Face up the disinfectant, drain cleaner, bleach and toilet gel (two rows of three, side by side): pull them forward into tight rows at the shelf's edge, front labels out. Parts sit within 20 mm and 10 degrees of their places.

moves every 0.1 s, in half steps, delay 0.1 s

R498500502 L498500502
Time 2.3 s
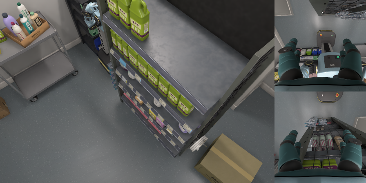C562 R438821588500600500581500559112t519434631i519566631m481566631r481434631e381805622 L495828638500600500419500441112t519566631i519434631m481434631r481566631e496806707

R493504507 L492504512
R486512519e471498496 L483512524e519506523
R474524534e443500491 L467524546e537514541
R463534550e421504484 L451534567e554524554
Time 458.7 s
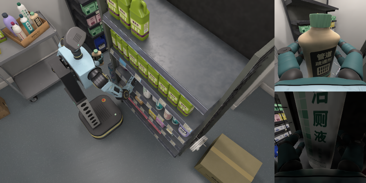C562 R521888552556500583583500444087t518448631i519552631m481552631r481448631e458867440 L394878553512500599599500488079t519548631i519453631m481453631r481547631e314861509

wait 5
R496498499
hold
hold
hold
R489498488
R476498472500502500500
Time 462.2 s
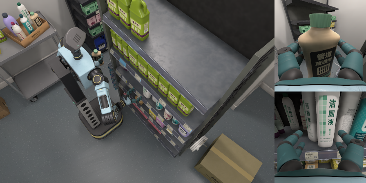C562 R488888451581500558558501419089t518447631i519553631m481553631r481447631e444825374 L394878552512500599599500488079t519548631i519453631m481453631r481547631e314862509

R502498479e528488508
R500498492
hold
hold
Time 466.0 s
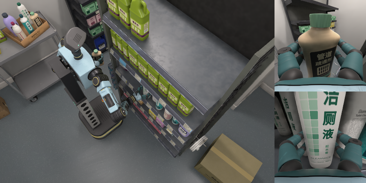C562 R510887461583500556556500417065t518460631i519541631m481541631r481460631e456829381 L394878553512500599599500488079t519548631i519453631m481453631r481547631e314862509

hold
R486496511
R471496520500498500500
R451496539500496500500
R436494554500494500500
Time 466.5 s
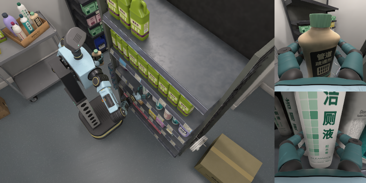C562 R509887462583500556556500417065t518460631i519541631m481541631r481460631e455830380 L394878553512500599599500488079t519548631i519453631m481453631r481547631e314861509

R426496577500492500500
R428494595500490500500
R440496613500488500500
R455496626500486500500
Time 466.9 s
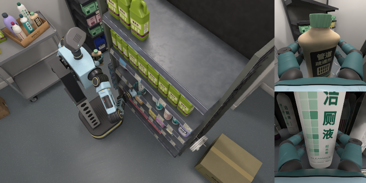C562 R499887473581500559559500419065t518460631i519541631m481541631r481460631e449838381 L394878553512500599599500488079t519548631i519453631m481453631r481547631e314861509

R471496635500486500500
R484496638500486500500
R492496640500486500500e493582583
R496496640500486500500
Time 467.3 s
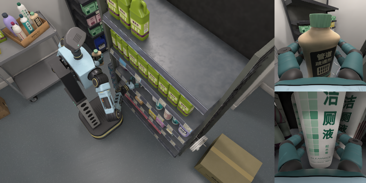C562 R494887493578500563563500422065t518460631i519541631m481541631r481460631e442853390 L394878553512500599599500488079t519548631i519453631m481453631r481547631e314862509

R499496633500486500500
R501496624500488500500
R502494608500490500500
R500494590500490502500
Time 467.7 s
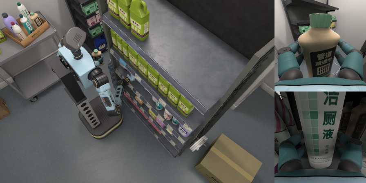C562 R494887514574500568568500426065t518460631i519541631m481541631r481460631e442865405 L394878553512500599599500488079t519548631i519453631m481453631r481547631e314861509

R500496569
R498498551
R498504531498496500500
R497510515t500519498i500471495m500471495r500528495
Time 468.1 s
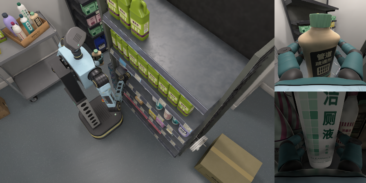C562 R494886527571500570570500429065t518460631i519541631m481541631r481460631e442869415 L394878553512500599599500488079t519548631i519453631m481453631r481547631e314861509

Rt500506500i500490500m500490500r500510500
Rt500499500i500501500m500501500r500499500
Rt500497500i500503500m500503500r500497500
Rt500495500i500504500m500504500r500495500
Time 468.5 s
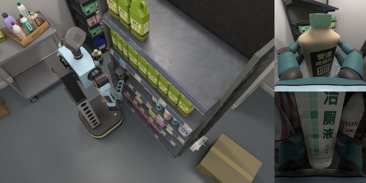C562 R494888529570500571571500430067t518459631i519543631m481543631r481458631e443870417 L394878553512500599599500488079t519548631i519453631m481453631r481547631e314861509

Rt500488500i500511500m500511500r500488500
Ri500511500m500511500r500490500
Rt500494500i500506500m500506500r500494500
Rm500501500
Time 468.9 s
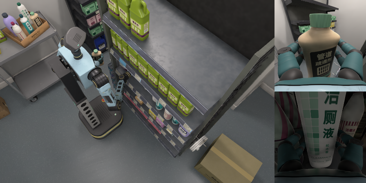C562 R494888529570500571571500430086t518449631i519551631m481552631r481449632e443870417 L394878553512500599599500488079t519548631i519453631m481453631r481547631e314861509

Ri500499500
Rr500499499
hold
hold
Rr500498499
Rr500498500
R500498498
hold
Rr500498500
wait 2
R489498486502504500500
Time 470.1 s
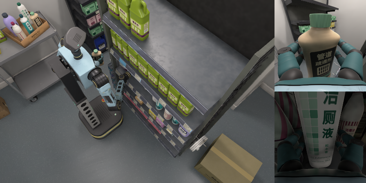C562 R494888529570500571571500430089t518447631i519553631m481553631r481447631e443870417 L394878553512500599599500488079t519548631i519453631m481453631r481547631e314861509

R477498470502508500500
R463500448500516500500
R451500430500524500500r500501500
R450500414500534500500e447496460
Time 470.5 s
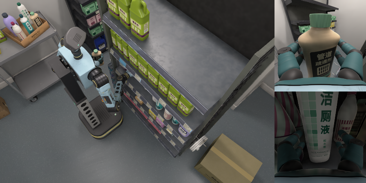C562 R491888524574500568568500426089t518447631i519553631m481553631r481447631e440870414 L394878553512500599599500488079t519548631i519453631m481453631r481547631e314861509

R456498407502542500500e440496467
R470498406502546500500
R482498412500550500500
R491498416500552498500
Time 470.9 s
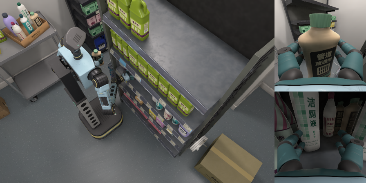C562 R485888509586500550550500414089t518447631i519553631m481553631r481447631e431869408 L394878553512500599599500488079t519548631i519453631m481453631r481547631e314862509

R498498419500552498500t500499500i500501500m500501500r500499500
R502500422500552498500
R503500424500550500500
R504500432500546500500
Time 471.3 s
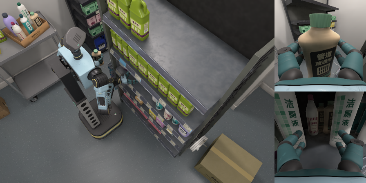C562 R485887496597500525525500403090t518447631i519553631m481553631r481447631e422869408 L394878553512500599599500488079t519548631i519453631m481453631r481547631e314862509

R504500440500542500500
R504500452500534500500
R503500463500528500500
R501500475
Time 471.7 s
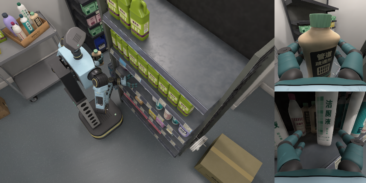C562 R486888486600500504504500400091t518447631i519553631m481554631r481447631e417870411 L394878553512500599599500488079t519548631i519453631m481453631r481547631e314862509

hold
hold
hold
hold
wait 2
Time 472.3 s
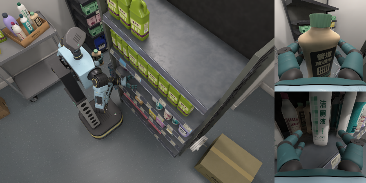C562 R486888484600500498498500400091t518447631i519553631m481554631r481447631e415870412 L394878553512500599599500488079t519548631i519453631m481453631r481547631e314862509

hold
R502500500
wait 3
R514500499
R529498500
R551498500e531506504
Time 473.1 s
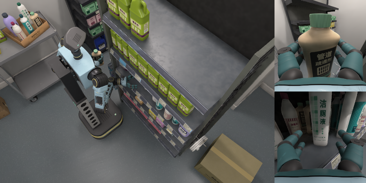C562 R487888484600500498498500400091t518447631i519553631m481554631r481447631e415870412 L394878553512500599599500488079t519548631i519453631m481453631r481547631e314862509

R569500498
R583500497
R591500496500500500500
R585498497
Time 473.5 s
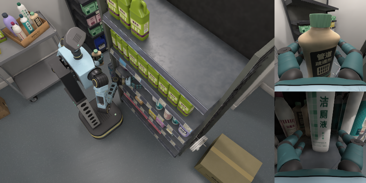C562 R498888484600500498498500400091t518447631i519553631m481554631r481447631e420871413 L394878553512500599599500488079t519548631i519453631m481453631r481547631e314862509

R573498499
R557498500
R545498499
hold
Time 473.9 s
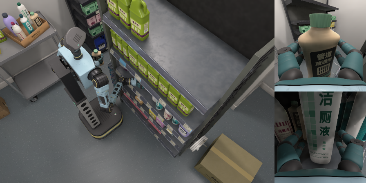C562 R510888483600500498498500400091t518447631i519553631m481554631r481447631e426872415 L394878553512500599599500488079t519548631i519453631m481453631r481547631e314862509

R514498499
hold
Rt500506500i500494500m500495500r500506500
Rt500512500i500488500m500489500r500512500
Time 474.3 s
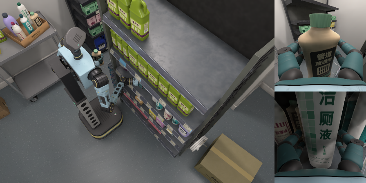C562 R512887483600500498498500400090t518447631i519553631m481553631r481447631e428872415 L394878553512500599599500488079t519548631i519453631m481453631r481547631e314862509

Rt500512500m500489500r500512500
Rt500512500i500489500m500489500r500512500
Rt500512500i500488500m500489500r500512500
R498500498t500504500i500494500m500495500r500506500
Rt500513499i500479498m500479498r500520498
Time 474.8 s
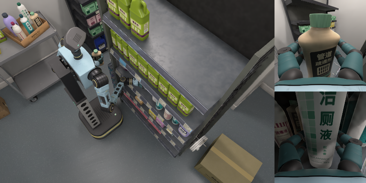C562 R512887484600500498498500400068t518459631i519543631m481544631r481458631e428872415 L394878553512500599599500488079t519548631i519453631m481453631r481547631e314862509

Rt500522496i500465493m500465493r500534493
R498498498t500526495i500460490m500461491r500539490
R498494498
R498490498
hold
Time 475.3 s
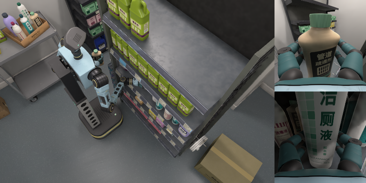C562 R512887483600500498498500400065t518461631i519541631m481542631r481460631e428872415 L394878553512500599599500488079t519548631i519453631m481453631r481547631e314862509

hold
hold
hold
hold
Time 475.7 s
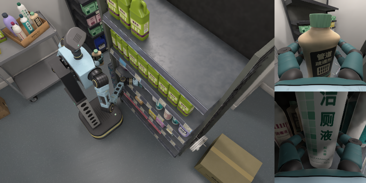C562 R512887483600500498498500400065t518461631i519541631m481542631r481460631e428872415 L394878553512500599599500488079t519548631i519453631m481453631r481547631e314862509

R491496508500494500500
R485496515500488500500
R475496526500480500500
R466496536500472500500
R456494546500464500500
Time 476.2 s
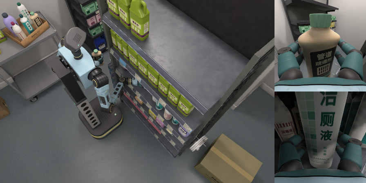C562 R510887486600500505505500400065t518461631i519541631m481542631r481460631e428872414 L394878553512500599599500488079t519548631i519453631m481453631r481547631e314862509

R450496553500458500500e517482466
R447496558500454500500
R445498560500452500500
R445498560502452500500
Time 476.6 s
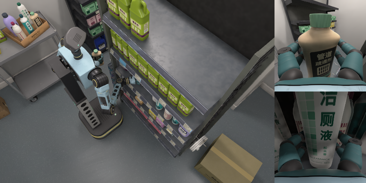C562 R503886495596500528528500404065t518461631i519541631m481542631r481460631e429869409 L394878553512500599599500488079t519548631i519453631m481453631r481547631e314862509

R445498558502452500500
R443496561500452500500
R445496560500452500500
R447496558500452500500
